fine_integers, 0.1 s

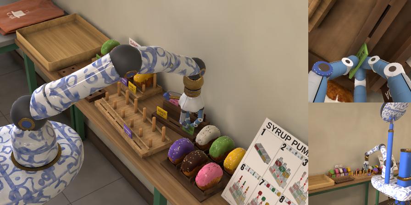R 603 -129 51, 1 0 -100, 99 17 1, 2, tips 0 -11 147, 7 5 146, -6 5 147. Base. Camera -319 -1092 1170, 49 62 -61, 80 -60 3
60345,-12942,5110,20207,24011,80,211,0,-1080,14713,664,498,14650,-637,493,14681,0,0,0

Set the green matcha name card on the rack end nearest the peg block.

60244,-12856,7083,20204,24007,84,21,0,-391,14414,66,-5,14253,55,-97,14248,15,-1,4
